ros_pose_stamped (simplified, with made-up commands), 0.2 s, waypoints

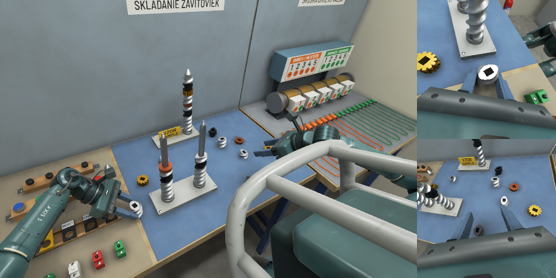R 450 -292 145, 71 29 -64, 38 -93 0, 62. L 491 150 19, -32 -69 -64, -91 41 1, 39. Base. Camera 61 175 651, 65 -41 -64, -48 -87 7
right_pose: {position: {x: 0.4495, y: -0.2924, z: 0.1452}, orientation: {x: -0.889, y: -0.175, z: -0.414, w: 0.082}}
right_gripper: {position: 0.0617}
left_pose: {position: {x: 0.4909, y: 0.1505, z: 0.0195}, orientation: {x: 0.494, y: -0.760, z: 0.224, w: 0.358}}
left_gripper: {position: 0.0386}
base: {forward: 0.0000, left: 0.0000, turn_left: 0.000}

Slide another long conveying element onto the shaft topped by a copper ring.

left_pose: {position: {x: 0.4907, y: 0.1498, z: 0.0375}, orientation: {x: 0.501, y: -0.756, z: 0.227, w: 0.356}}
left_gripper: {position: 0.0286}
